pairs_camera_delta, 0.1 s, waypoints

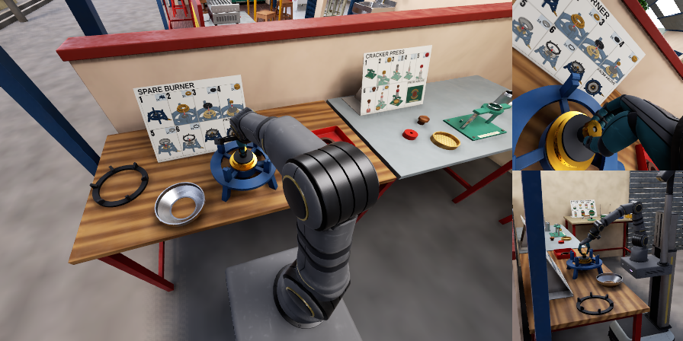R -49 -75 704, -1 65 76, -6 -76 65, 22, tips 12 23 104, 18 58 105, 3 57 105. Base. Camera 1456, 0 -64 -77

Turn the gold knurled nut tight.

position x=+1 y=-2 z=+0 rotation rx=+0.9 ry=+29.9 rz=+34.9 grip=-14 thumb thumb_x=+2 thumb_y=+19 thumb_z=-6 index index_x=-1 index_y=-14 index_z=-4 middle middle_x=+1 middle_y=-6 middle_z=-2 | base forward=+0 left=+0 turn_left=+0.0
